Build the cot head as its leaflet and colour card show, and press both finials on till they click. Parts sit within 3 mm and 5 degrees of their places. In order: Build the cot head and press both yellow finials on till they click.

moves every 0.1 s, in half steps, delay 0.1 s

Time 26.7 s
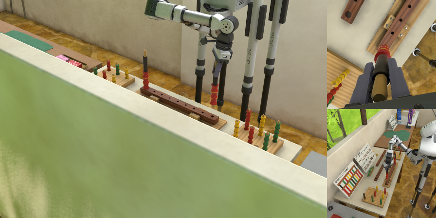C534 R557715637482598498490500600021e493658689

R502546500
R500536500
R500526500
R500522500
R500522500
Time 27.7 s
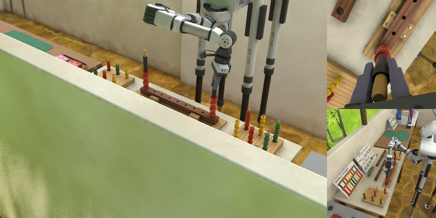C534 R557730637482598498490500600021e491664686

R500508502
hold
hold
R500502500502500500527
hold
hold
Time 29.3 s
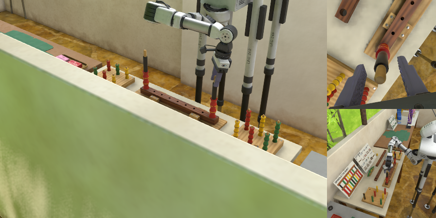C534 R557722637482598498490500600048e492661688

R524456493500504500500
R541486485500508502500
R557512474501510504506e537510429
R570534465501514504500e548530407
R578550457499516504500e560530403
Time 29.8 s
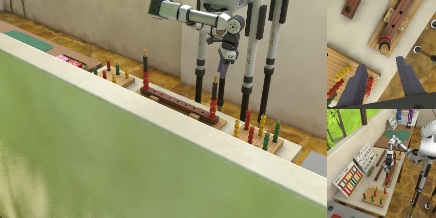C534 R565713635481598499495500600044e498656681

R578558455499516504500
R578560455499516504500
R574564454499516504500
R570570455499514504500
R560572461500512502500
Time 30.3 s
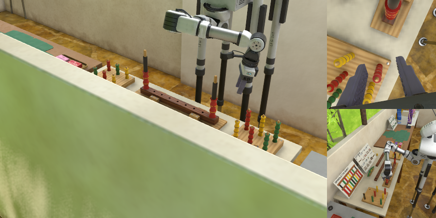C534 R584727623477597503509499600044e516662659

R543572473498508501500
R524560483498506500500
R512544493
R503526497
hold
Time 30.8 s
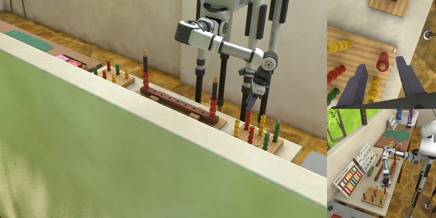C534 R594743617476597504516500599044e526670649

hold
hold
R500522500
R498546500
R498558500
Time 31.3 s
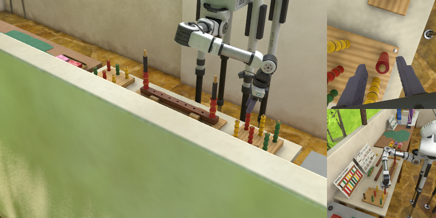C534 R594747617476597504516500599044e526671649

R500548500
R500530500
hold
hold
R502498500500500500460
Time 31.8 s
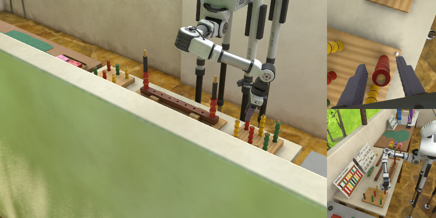C534 R594755617476597504516500599044e526676647

R502498500500500500460
R500500500500500500460
hold
R500500500500500500466
hold
R500498500
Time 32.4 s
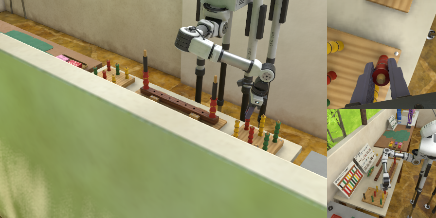C534 R594755617476597504516500599020e526676647

R500490500
R500476502
R494456509
R485442519500502500500
R468440542500504500500
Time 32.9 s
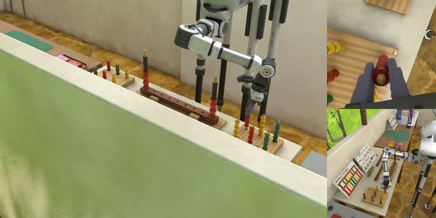C534 R593749618476597504516500599020e526674648

R452448567502504500500
R438456582502506500500
R433460585502506500500
R431466587502506500500
R427468586501506502500
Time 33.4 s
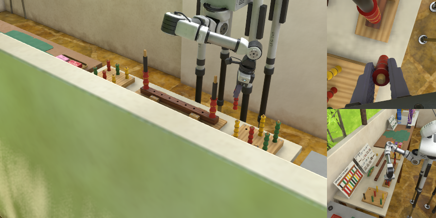C534 R580737636477597505520500598020e512664661

R422472580501508502500
R415474575502508500500e425492604
R407478565502506500500e422504615
R401480557502506500500
R395482547502508500500
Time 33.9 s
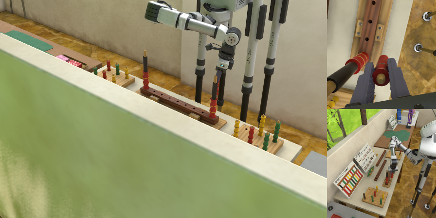C534 R559730654477597506525500597020e493660685

R394484541500508500500
R390488538500508500500
R390492538500506502500
R392496541501506502500
R395498545501506502500
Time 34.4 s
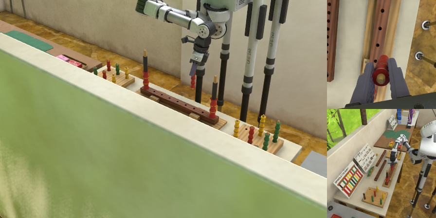C534 R532727665477597508531500595020e481665720

R398502552500508500500e511510636
R401504557500508500500e526496637
R405508564500506502500e535500631
R407512565500506502500
R410520567
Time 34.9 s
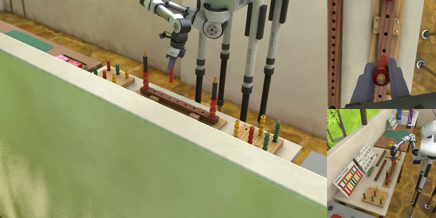C534 R507728679478597509537500593020e484668754

R414526568500506500500
R429534559
R446542545502504500500
R470540524
R488532507500502502500
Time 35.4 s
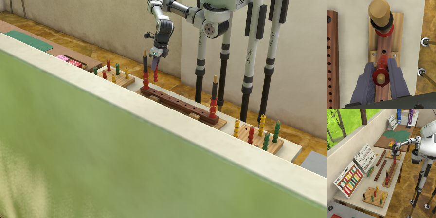C534 R489736693478597510541499591020e493677777

R498516501
hold
R500500500
hold
hold
R500518500
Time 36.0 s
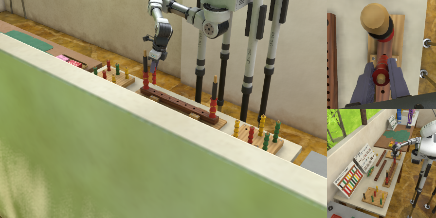C534 R488740694478597510541500591020e494679778

R500538500
R500546500
R500538500
R500528500
R500522500
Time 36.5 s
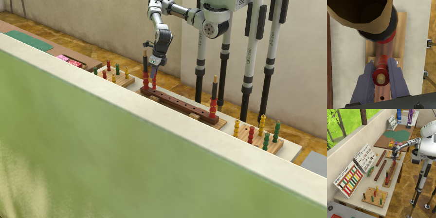C534 R488748694478597510541500591020e493682778

R500520500
R500516500
R500510500
hold
hold
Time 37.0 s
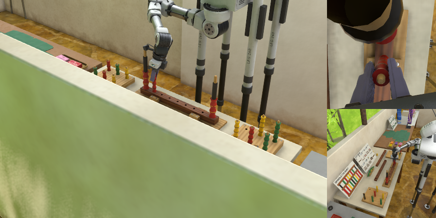C534 R488752694478597510541500591020e493685777

R500502500500500500524
hold
hold
hold
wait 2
R500492500
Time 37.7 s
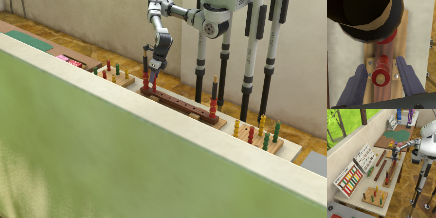C534 R488752694478597510541500591044e493685777

R500482500
R500464500e503488503
R502446499e504478501
R511438486500498498500e495474485
R528444468501494496500
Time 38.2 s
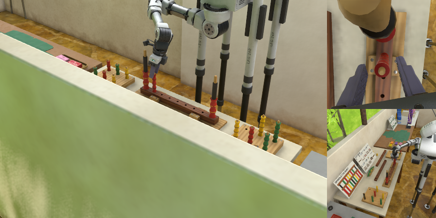C534 R489744694478597510541500591044e493682778

R548456445499492496500
R562468426499492496500
R573480414499492494500
R575486409499490494500
R575490409499488494500
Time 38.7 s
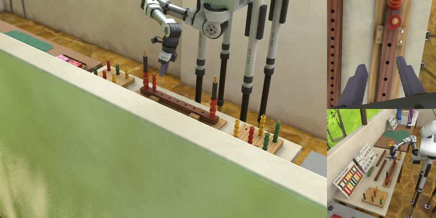C534 R503735677481598508535499594044e485676761

R575490409497488493500
R575492409497490493500
R575494409497490493500
R573496408497488493500
R573496408497488493500
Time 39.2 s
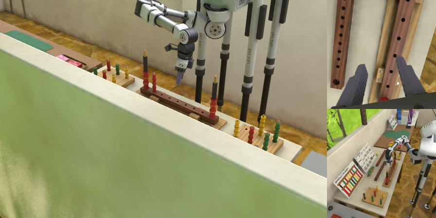C534 R521732654485599506525498597044e479672729

R575496409497488493500
R577496409497488493500e524508380
R578498411497488493500
R580500414497488493500
R581502416497488493500
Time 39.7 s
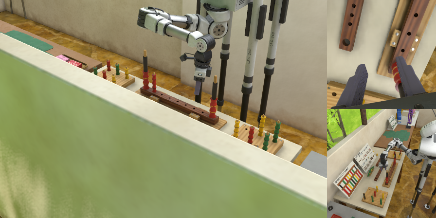C534 R540732631490599503515498599044e483672698

R585504419497490493500
R588508422497490493500
R590512422497490493500
R589516424497490493500
R589522428497490495500
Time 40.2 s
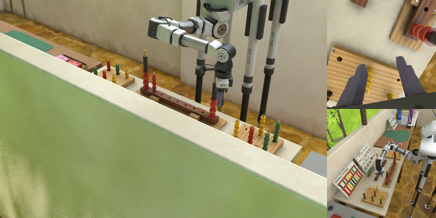C534 R562734611496600502506499600044e496675673

R582530437497490495500
R570540448499492496500
R545544465499494496500
R523538481
R508524494
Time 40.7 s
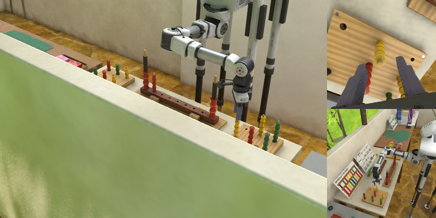C534 R579742598499600501499499600044e511680657

R500510500
hold
hold
hold
R500524498
R499546498
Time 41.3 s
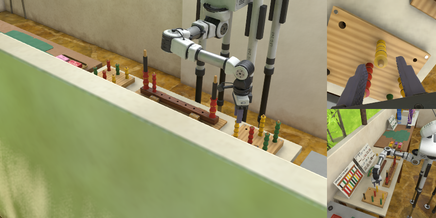C534 R579745598499600500499500600044e511682656

R498558500
R498548500
R500530500
R500512500
hold
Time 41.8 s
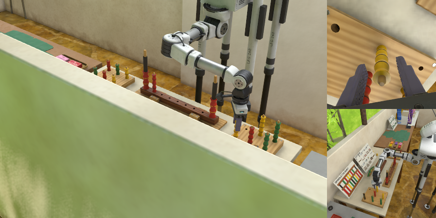C534 R579755598500600501499499600044e511687656

R500500500500500500460
R500500500500500500460
R500500500500500500460
hold
hold
R500498500500500500470
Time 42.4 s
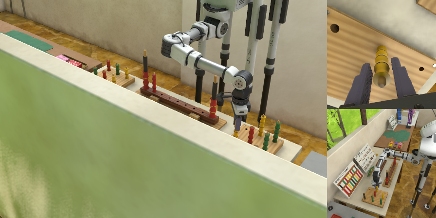C534 R579756598499600500499500600023e511688656

hold
hold
hold
R500490500
R500476502
R492454506
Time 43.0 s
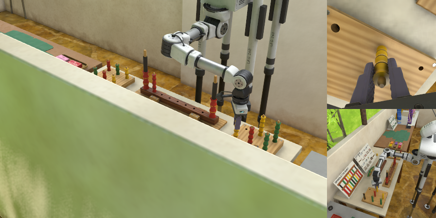C534 R579754598500600500499500600020e511687656

R482438514
R462432530
R444436548e446472555
R428444561e434478571
R423452568
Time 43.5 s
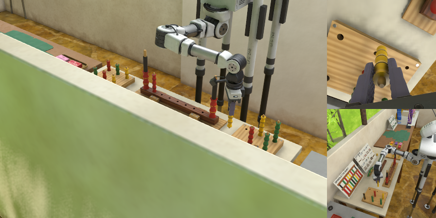C534 R570739605500600500499500600020e504680663

R421460574
R421468576
R420476580
R422482580
R423488585
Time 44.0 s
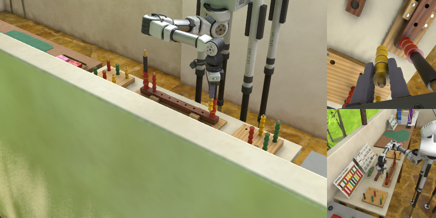C534 R551731624500600500499500600020e488676685

R425492585
R426496588
R426500588
R426502588
R426502588
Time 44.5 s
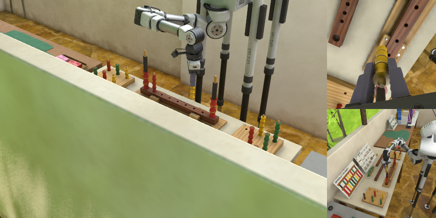C534 R532729645500600500499500600020e479677714

R428504588
R428504588
R426506588
R426508588
R429512586e539514622
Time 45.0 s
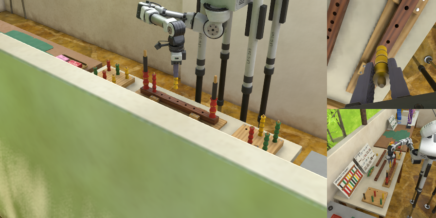C534 R514730668500600500499500600020e479683747

R431516583e548498612
R443528569e545502590
R458538550
R477538528
R489530510
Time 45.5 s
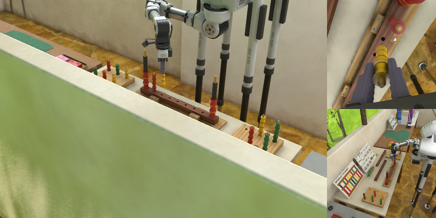C534 R500737685500600500499500600020e490687773

R498516501
hold
hold
R500520500
R498538500
R498546500
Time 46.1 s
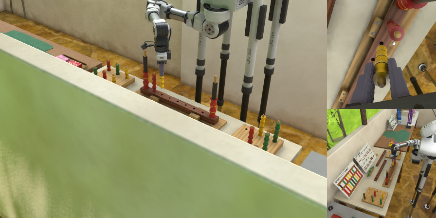C534 R499741685500600500499500600020e490689775

R500538500
R502530500
R500522500
R500518500
R500516500
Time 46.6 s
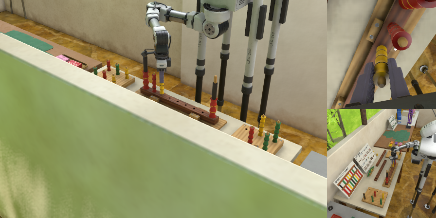C534 R499750685500600500499500600020e490694775

R500510500
R500504500
hold
hold
R500502500500500500524
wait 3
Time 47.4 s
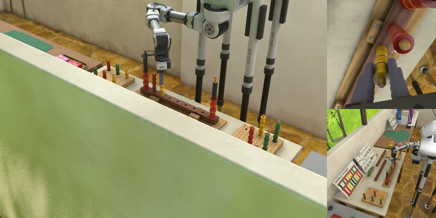C534 R499752685500600500499500600020e490695775

hold
hold
hold
hold
R500492500
R500482500
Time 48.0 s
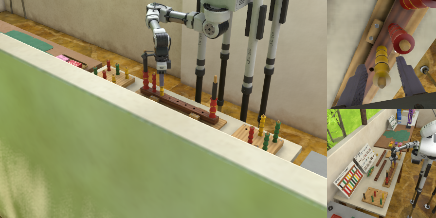C534 R499752685500600500499500600044e490695775

R500464498
R502446499
R513436487
R530438470
R549450448
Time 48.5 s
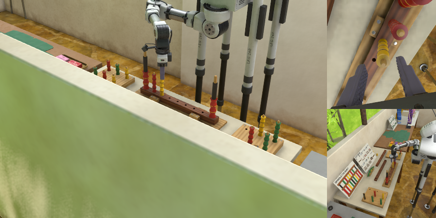C534 R501741684500600500499500600044e490689774

R564462429
R571476416
R570484410
R571492408
R569494407
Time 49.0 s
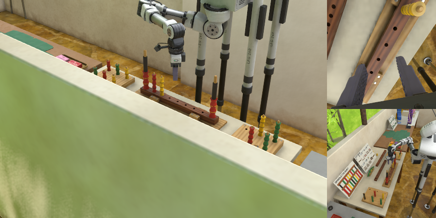C534 R516733664499600501499499600044e480680750

R569498407
R569498407
R571500408
R573500408e520494371
R574500410e527500377
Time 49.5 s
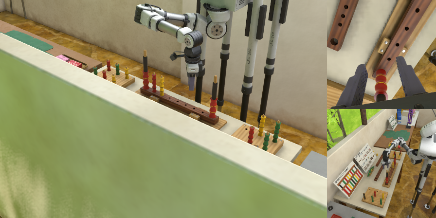C534 R534732641499600501499499600044e479675715

R576500413
R577500415
R579500416
R581502416
R583502419
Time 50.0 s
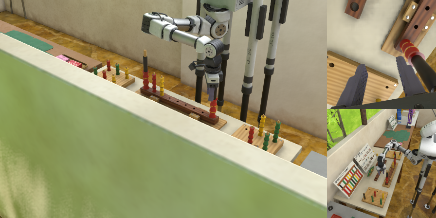C534 R553733619499600501499499600044e489674685

R584502421
R588502424
R589504426
R591506427
R591508429
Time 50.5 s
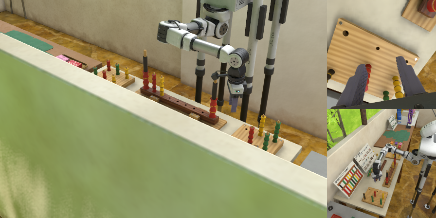C534 R575733600499600501499499600044e507674662

R591510429
R590514431
R590518431
R583524435
R568534446
